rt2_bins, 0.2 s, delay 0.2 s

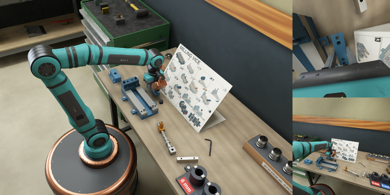R 445 -28 855, 0 0 -100, 100 0 0, 32. Camera -142 -941 1842, 36 62 -70, 87 -50 1

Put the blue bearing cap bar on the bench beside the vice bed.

0 128 128 123 128 128 128 205
